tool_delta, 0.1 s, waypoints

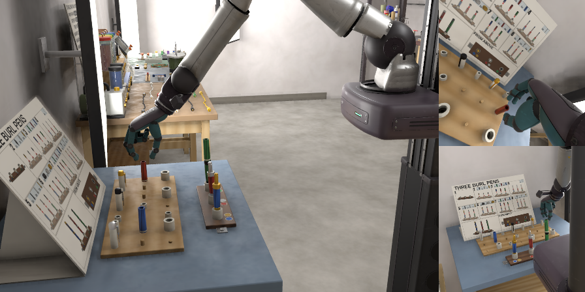R -213 426 1192, -5 100 1, -99 -4 -15, 28, tips 15 25 124, 24 69 126, 6 69 126, -10 40 66, -22 39 60. Base. Camera 514, 0 32 95, 100 1 0

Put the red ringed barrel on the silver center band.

R500502526503499500501t499500500i500500500m500500500r500500500l500500499 B500500500
